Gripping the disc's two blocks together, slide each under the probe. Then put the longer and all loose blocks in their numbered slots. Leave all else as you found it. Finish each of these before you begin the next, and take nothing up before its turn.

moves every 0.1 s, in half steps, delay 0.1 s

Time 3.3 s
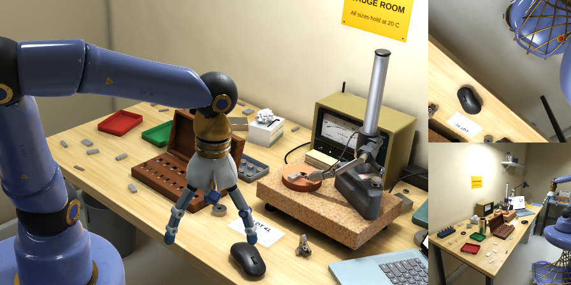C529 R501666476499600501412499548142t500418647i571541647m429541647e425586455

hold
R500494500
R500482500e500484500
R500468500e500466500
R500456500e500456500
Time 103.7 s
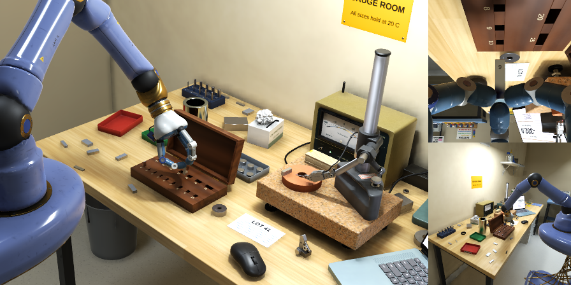C529 R490708595548573451587466534007t500488633i511507633m492505631e421598592

R498530501486498486500
R500532500493500493500
R499532498498500497500
R499528498
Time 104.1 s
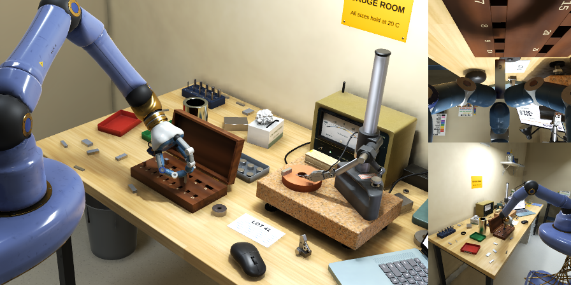C529 R490714594554563444584461538007t500488633i511507633m492505631e416610600

R500516500
R500506500
hold
hold
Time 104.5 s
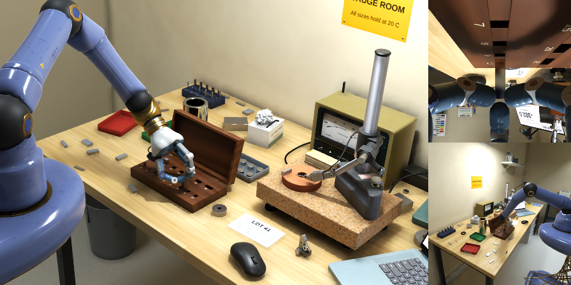C529 R490717594555563445584461538007t500488633i511507633m492505631e416613601

R503500498511500512500
R507500496519500521500
R506500494515500516500
R499502498
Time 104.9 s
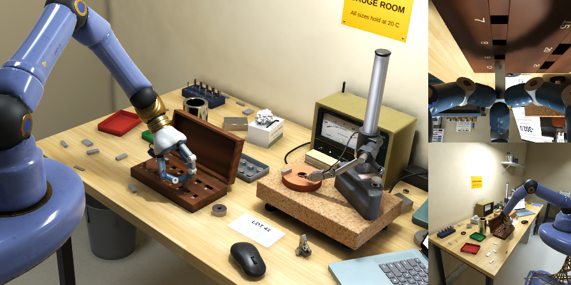C529 R491717594549572450587465535007t500488633i511507633m492505631e420609598

R498502501501500502500
R502504499
R506504494
R507504493
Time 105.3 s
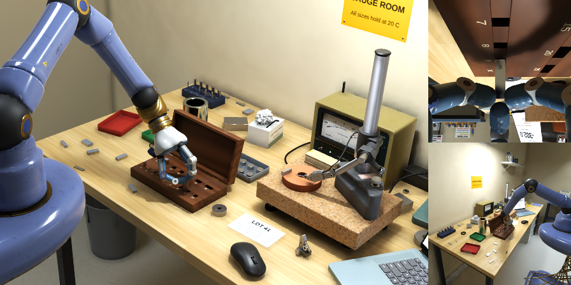C529 R491718594548573451587466535007t500488633i511507633m492505631e421607597

R506502494
R504502495
hold
hold
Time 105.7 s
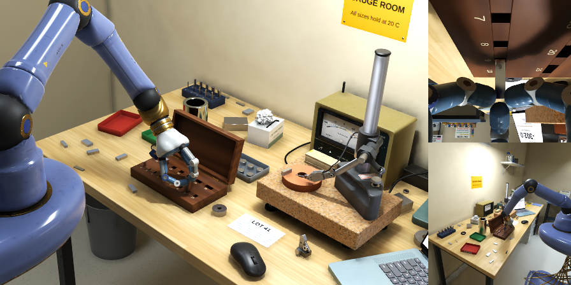C529 R492719593548573451587466535007t500488633i511507633m492505631e422608597

hold
R502500499
R503502498
R503502498
R502500499
hold
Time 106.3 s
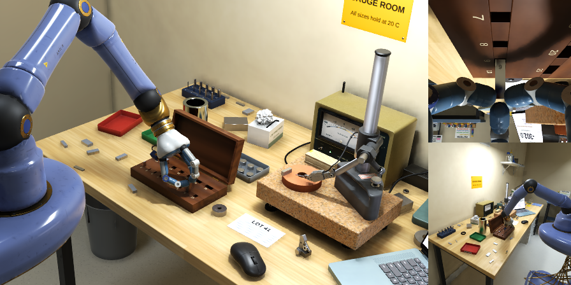C529 R493719592548573451587466535007t500488633i511507633m492505631e422608597

hold
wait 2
R500502500
hold
R498502501
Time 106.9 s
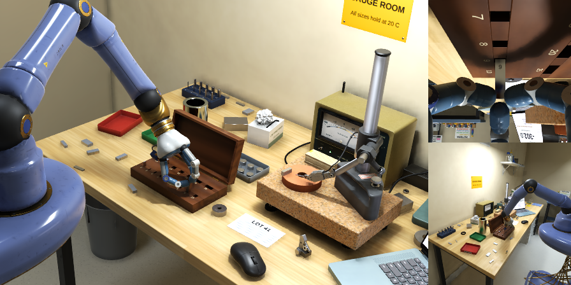C529 R493719592548573451587466535007t500488633i511507633m492505631e423608597

R497502502
R495502503
R495502503499500498500
R497502502
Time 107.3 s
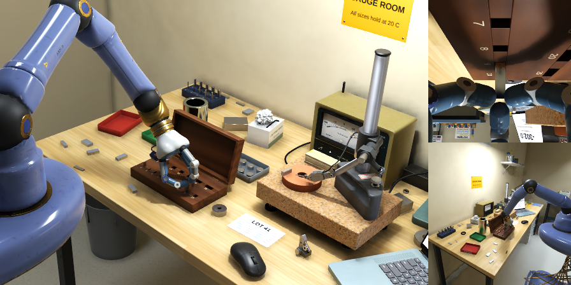C529 R492720593548573451587466535007t500488633i511507633m492505631e422609597

R498504504498500497500
R498506504
R497506502497500499500t500502499i499497499
Rt500501500i499499500
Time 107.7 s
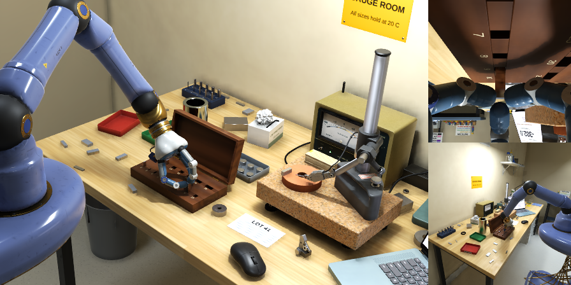C529 R491721593549571450587465535007t500488633i511507633m492505631e421611599

Rt500499500i501500500
R500500500t500498500i501501500m499501500
Rt500498500i502501500m498501500
Rt500497500i503502500m495503501
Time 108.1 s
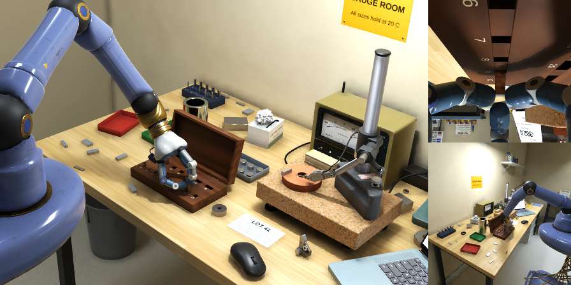C529 R491721594549571450587466536009t500487633i512507633m492505631e421611599

Ri502501500
Rm496502502
hold
hold
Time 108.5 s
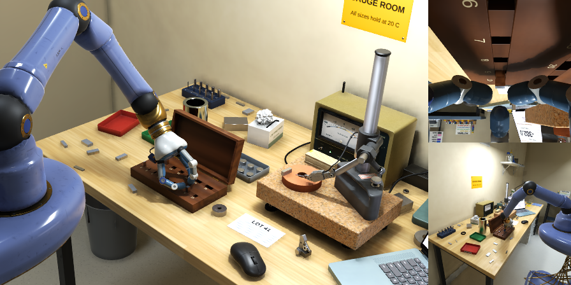C529 R491721594549571450587466536016t500484633i514509633m487508632e421611599

R498478504
R496458508498494504500t500499500i501500500m498501500
R500456507492482517500
R511462505488466532500t500499500
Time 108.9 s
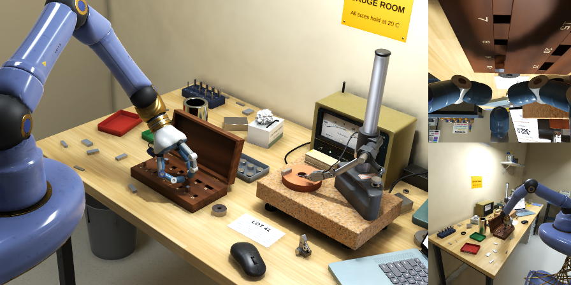C529 R490716595549572451586469540018t500483633i515509633m486508633e420608597

R521466503484452542500
R524468503483444547500
R527468504483438550500
R527470504484434549500
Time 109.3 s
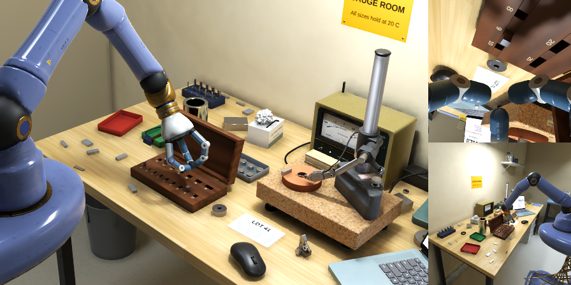C529 R494709596541581458570501571019t500483633i515509633m485509633e430597588

R526470502488432547500
R526470502491432544500
R526470502492430542500
R527470504495428539500
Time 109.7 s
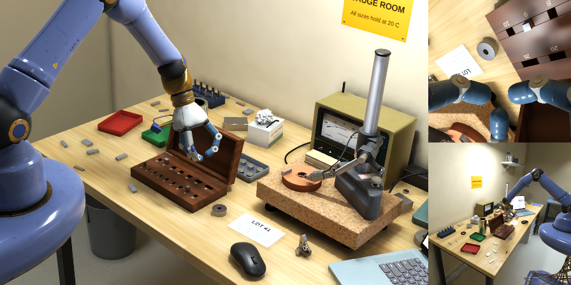C529 R500703597531590469521525594019t500483633i515509633m485509633e442589575

R526470502497426538500
R527470501499424534500
R527470501502424532500
R527470504504422531500
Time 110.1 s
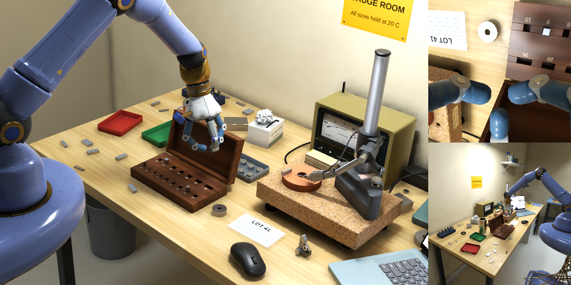C529 R505696598520596481462526589019t500483633i515509633m485509633e451587562

R526470502506420527500
R526472502508422523500
R524474501509428521500
R520478501509438518500
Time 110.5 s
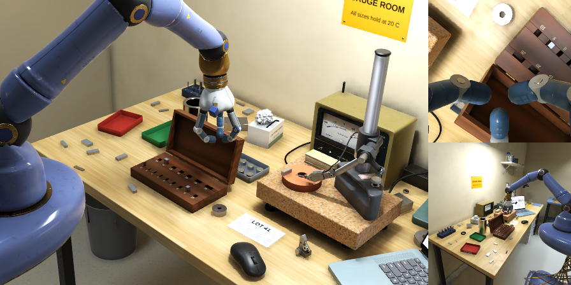C529 R510690599508599493415510552019t500483633i515509633m485509633e460588549

R516482502509452513500
R510488501507468507500
R504496499504484502500
hold
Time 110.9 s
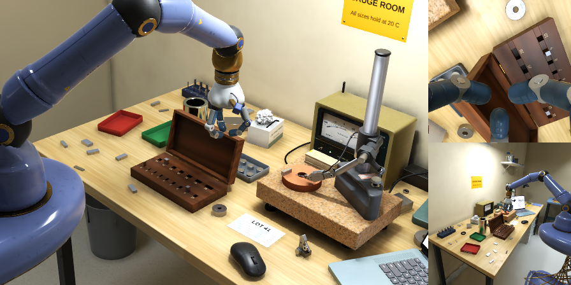C529 R513687600501600500403501523019t500483633i515509633m485509633e465591543

hold
R500498500500500500500
B503498500
B508495500
B515492500
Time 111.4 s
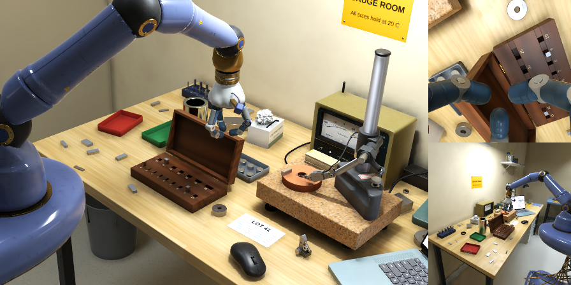C529 R513686600501600500403501522019t500483633i515509633m485509633e466591543

B521489500
B526487500
B531484500
B534482500
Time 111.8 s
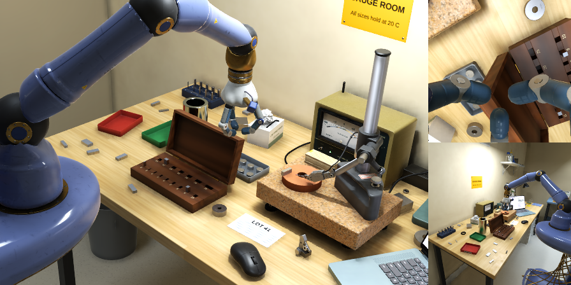C529 R523687602501600500403501522019t500483633i515509633m485509633e475591545

B538480500
B540479500
B542477500
B542477500
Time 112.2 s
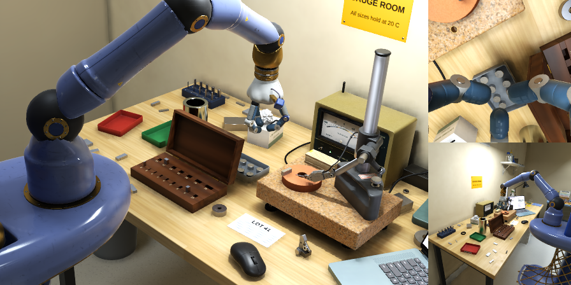C529 R540686608501600500403501522019t500483633i515509633m485509633e492591551

B542478500
B539480499
B537481499
B534482500
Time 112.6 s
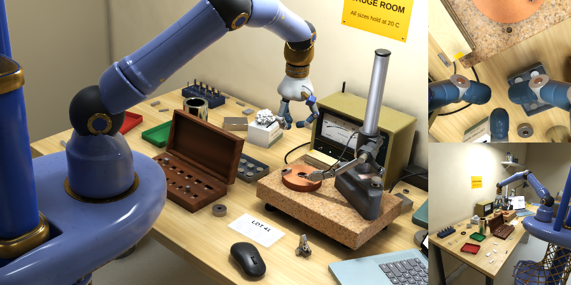C529 R559687613501600500403501523019t500483633i515509633m485509633e511591556

B529485500
R497498499 B524487500
B518490500
B512493500
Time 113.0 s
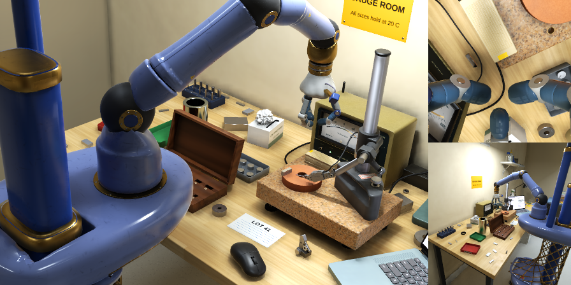C529 R573687617501600500403501523019t500483633i515509633m485509633e525591560

B506497500
hold
hold
hold
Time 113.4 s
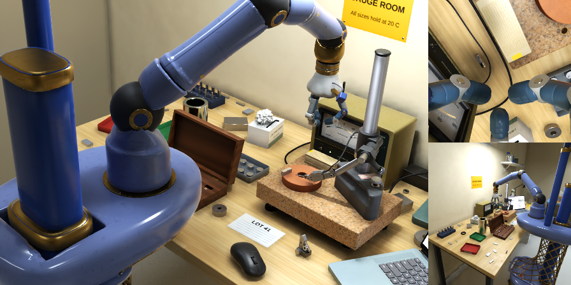C529 R577687618501600500403501523019t500483633i515509633m485509633e529591561

R514510503503500501500
R529520507507500503500
R540528510509500503500
R543530510509498503500
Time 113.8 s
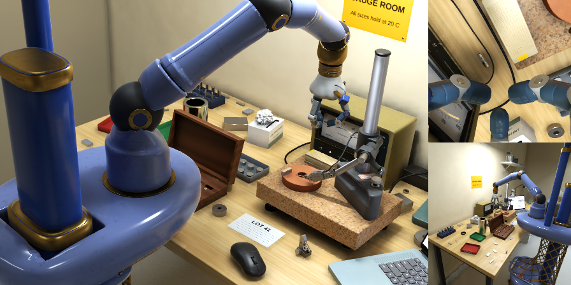C529 R580689619500600502403499523019t500483633i515509633m485509633e531594561

R534524508508498502500
R525518505506500501500
R511508502
R504502502
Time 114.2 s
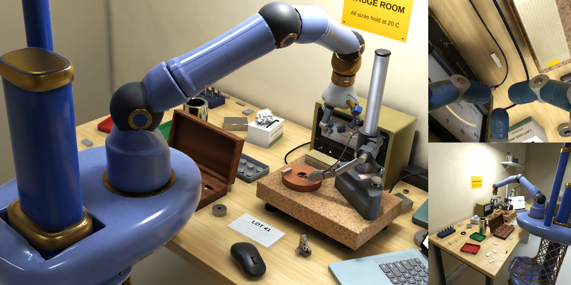C529 R587694621497600508402496522019t500483633i515509633m485509633e536602562

hold
hold
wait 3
R501500502
hold
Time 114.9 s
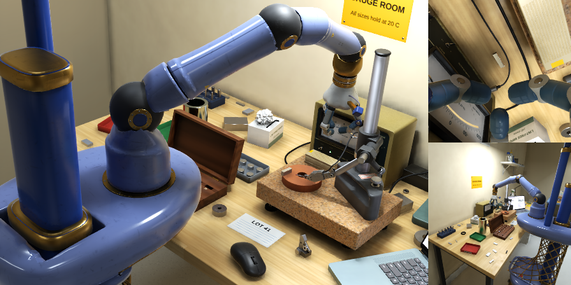C529 R588694621497600508402496522019t500483633i515509633m485509633e537603562

hold
hold
R498518508508492504500
R494542521516484509500
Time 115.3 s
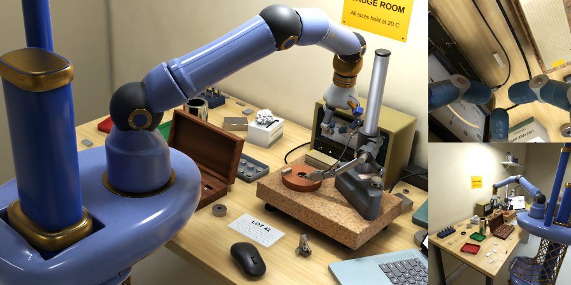C529 R588695622497600509402495521019t500483633i515509633m485509633e537603562

R492568532523476513500
R489582538530470513500
R491586537529472512500
R493580529525478509500
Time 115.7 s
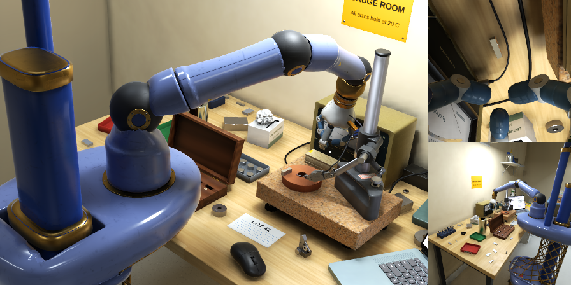C529 R586710629484596524401484500019t500483633i515509633m485509633e543616560

R495564518517488503500
R499542506507496500500
R501524504
Rt500498500
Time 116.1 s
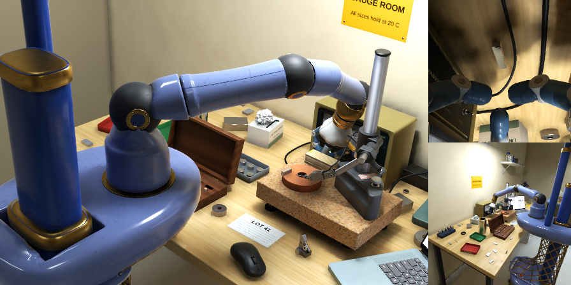C529 R584722632479593531402481491019t500483632i515509633m485509633e546629559

R501502502
hold
R501504502
R501524504t500498501
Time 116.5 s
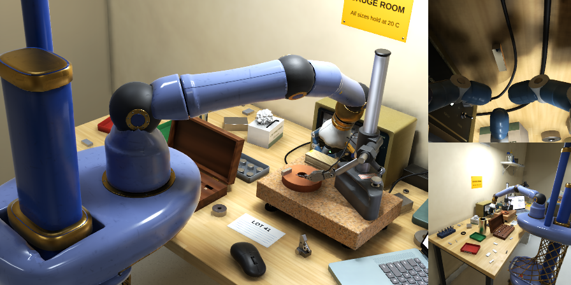C529 R584722632480593532402482491019t500483632i515509633m485509633e546630559

R501544504498496504500
R498546504
R498534501498498501500t500501500
R500528500
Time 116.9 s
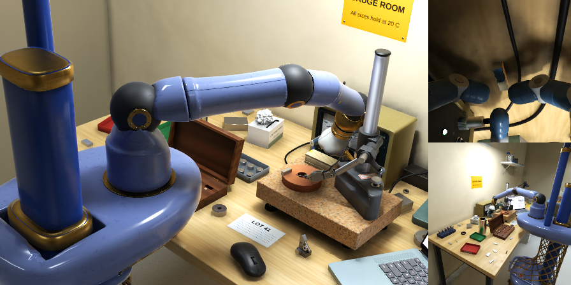C529 R584730633478593531402480490020t500481633i515509633m485509633e546636562

R500524500
R499514498
R499508498i501500500
hold
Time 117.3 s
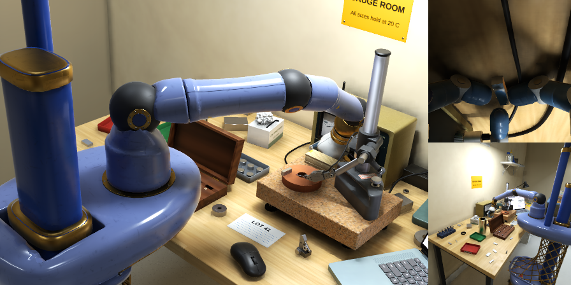C529 R584733633478593530402481489018t500483632i514509632m484509633e546639563

hold
R498504497500502500500t500503501i497497501m504498500
R498502497
R498502497t500504501m505498500
Rt500504501i497497501m505497500
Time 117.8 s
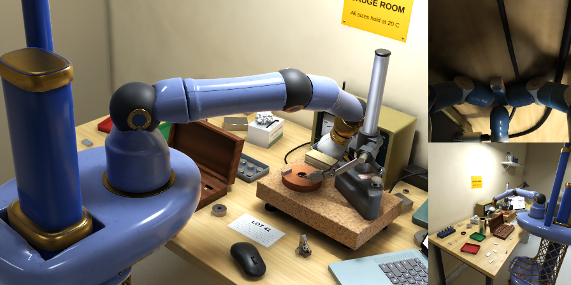C529 R584733633479593531402481490012t500486632i512508632m487507633e546639562

Rt500500499i499499500m502499499
Rt500502498i496496497m504497497
Rt500504497i494496496m505497496
R500500500i495496497
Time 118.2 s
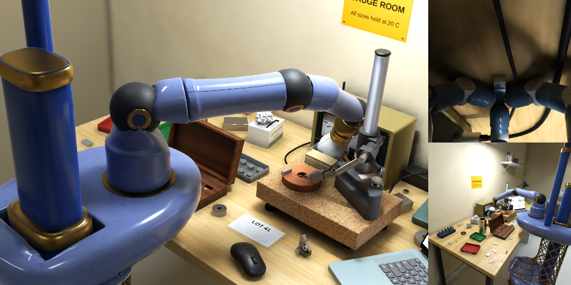C529 R584733633478593530402481490009t500487632i511507632m490506632e546639562

R500496500
R499490503t500504498
R499484503t500503499i497496498m502499499
R500482500
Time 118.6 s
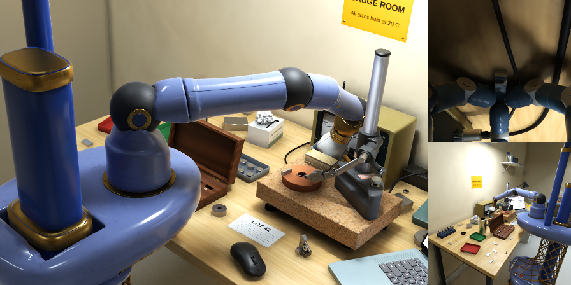C529 R584732633478593531402481490007t500488632i510508633m492504631e546638562

R501488497
R500494500
Rt500502498i497497498
hold
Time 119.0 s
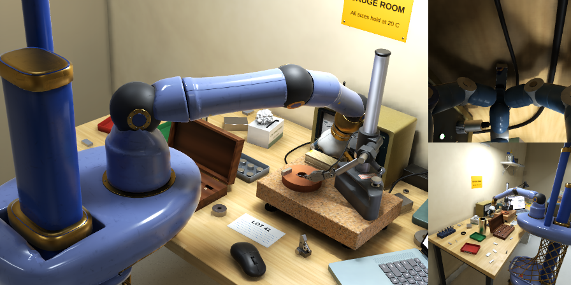C529 R584730633478593531402481490006t500488633i510508633m493504631e546636562

R499496498
R499480498
R500458500
R499434498
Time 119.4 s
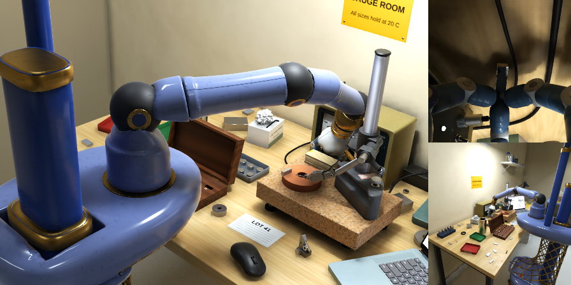C529 R584727633479593531402481490006t500488633i510508633m493504631e546635561

R495418496
R494398494500500500500
R491386494500504500500
R483390485493522500500t500503499i497496498
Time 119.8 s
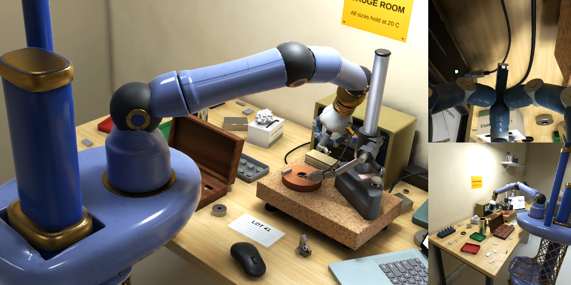C529 R583708632480593531402482491006t500488632i510508633m493504631e545622558

R471400478487544502500i497496497m501499499
R465428473484562501500t500504498i496495497
R464456471484572501500
R464476471486576500500
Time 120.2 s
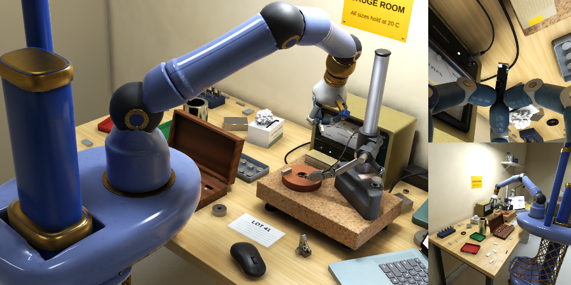C529 R577690627491596528406483528006t500488633i509508633m493504630e536599553

R465488473488576496500
R465494473492578496500
R467496472494576494500
R466498470497576492500
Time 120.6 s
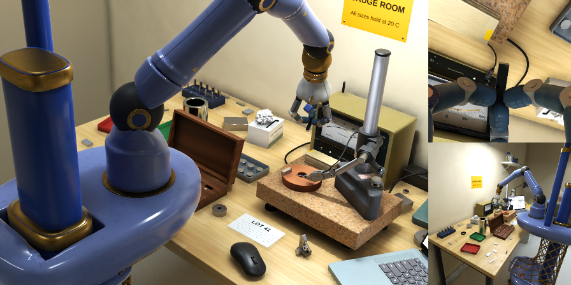C529 R570688620508597521436489576006t500488633i509508633m493504630e522582556

R464500471502578492500
R464502471505576489500
R464502471507576488500
R466504474509568489500
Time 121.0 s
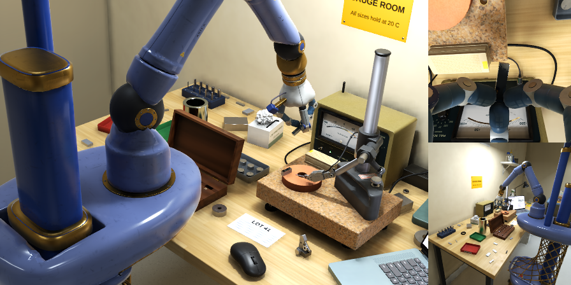C529 R563688613526596514488489599006t500488633i509508633m493504630e507572564

R470506477511558488500
R476514478507538493500
R482518483502518496500
R491516489i498495497
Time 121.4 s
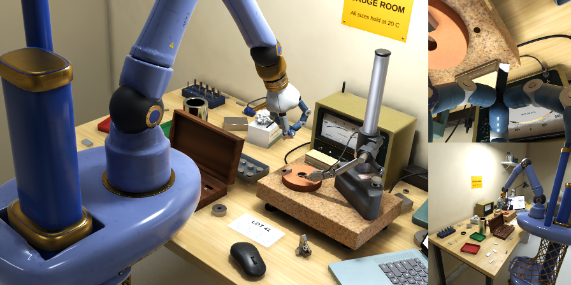C529 R557690608536593510522481596006t500488633i509508633m493504630e494569572

R496506498500502500500t500503498m499501501
hold
Ri499495498
R500498500
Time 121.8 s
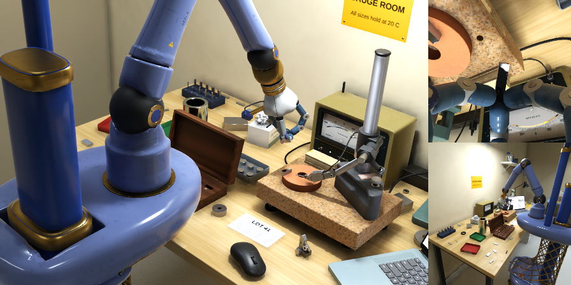C529 R557691607537593509524481595006t500487633i509508633m492504631e493569574

B496502500
B490505500
B482509500
B476513501
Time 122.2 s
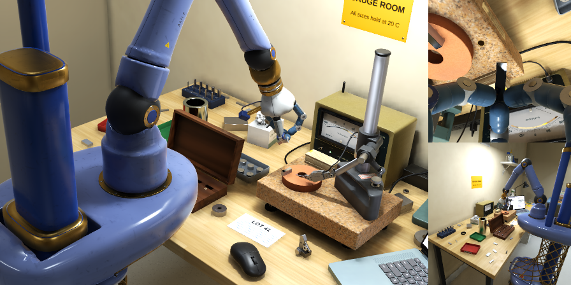C529 R554691606537593509524481595007t500487633i510507633m492504631e491569573

B469517501
B463519501
B460521501
B456523500
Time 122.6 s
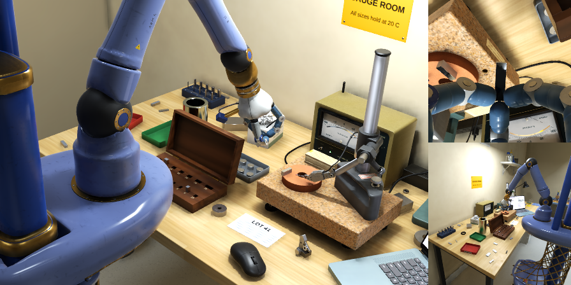C529 R538691602537593509524481595007t500487633i510507633m492504631e477569569

B455523500
B453524501
B454524501
B457523501
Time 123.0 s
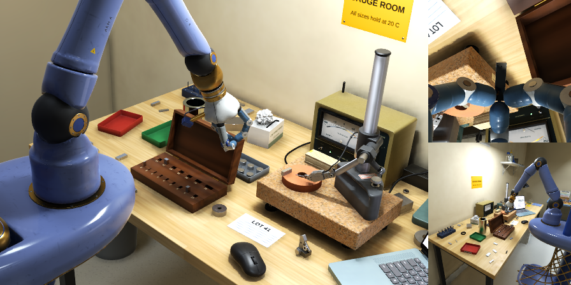C529 R516691596537593509524481595007t500487633i510507633m492504631e455569563

B460521501
B464519501
B469516501
B476512500
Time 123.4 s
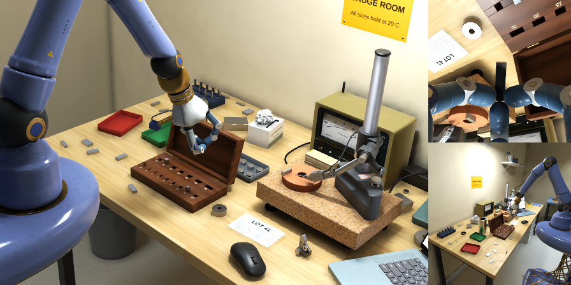C529 R498691591537592510523481595007t500487633i510507633m492504631e436569557

B483509500
B491505500
hold
hold
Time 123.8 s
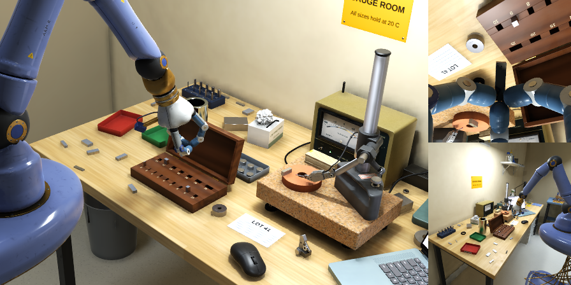C529 R491691589537592510523481595007t500487633i510507633m492504631e428569555

hold
hold
hold
hold
R506482484506500506500
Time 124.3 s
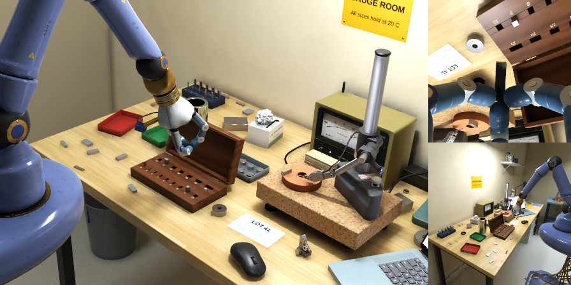C529 R492691589537593510523481595007t500487633i510507633m492504631e428569555

R513464465514500510500
R524454438518500512500
R531456424517500511500
R532498421509500503500i496495496m501500499
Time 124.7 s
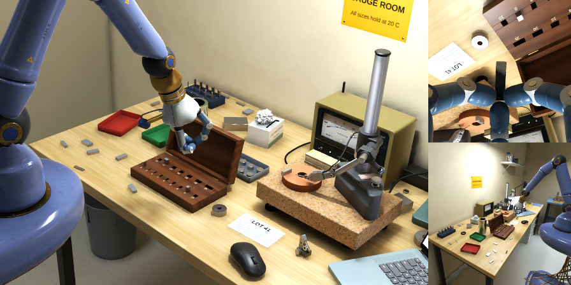C529 R494685582531593517525475594007t500487633i510507633m492504631e432565540

R529554428498500497500m501499499
R521594448491500494500
R515610464491500494500
R507616471489500495500t500504497i496495496m501500499
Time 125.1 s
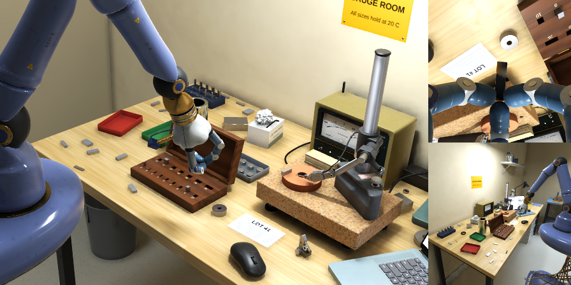C529 R500694567532593518524474593006t500487633i510507633m493504630e441568534

R508614476488500493500
R507600481491500494500e551572574
R504584485492502496500e544566555
R503568491495502496500
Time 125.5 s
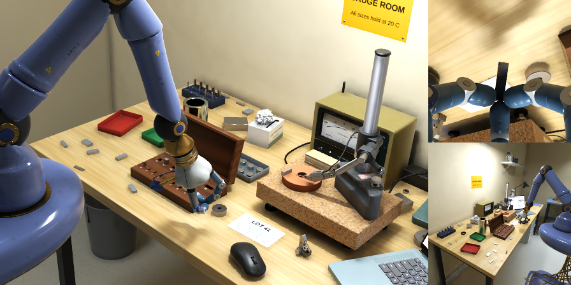C529 R502718562535593512523479595006t500488633i510507633m494504630e454583549

R501558497
R499544498
R499526498
R500518500t500503498i498495497m499500501
